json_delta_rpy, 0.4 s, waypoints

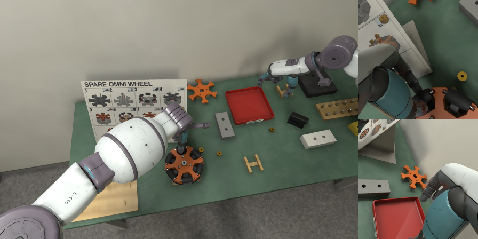R 780 -383 992, 1 0 -100, 77 64 1, 56, tips 22 6 153, 21 110 154, 9 54 92. L 738 40 867, -37 13 -92, -90 18 39, 6, tips 22 -40 153, 24 -78 154, 9 -56 79. Base. Camera 397 148 1687, 48 -16 -86, -36 -93 -3

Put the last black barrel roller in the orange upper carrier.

{"right": {"position": {"x": -0.3, "y": 0.2, "z": -0.1}, "thumb": {"thumb_x": 0.2, "thumb_y": -0.3, "thumb_z": 0.0}, "index": {"index_x": 0.0, "index_y": 0.7, "index_z": 0.0}, "middle": {"middle_x": 0.0, "middle_y": 0.0, "middle_z": 0.1}}, "left": {"position": {"x": 0.1, "y": -0.6, "z": -4.7}, "rotation": {"roll": 3.4, "pitch": -0.6, "yaw": -0.5}, "grip": 0.00, "thumb": {"thumb_x": 2.9, "thumb_y": -11.0, "thumb_z": -3.0}, "index": {"index_x": 1.4, "index_y": 9.6, "index_z": -2.7}, "middle": {"middle_x": 0.0, "middle_y": 0.0, "middle_z": -0.1}}}
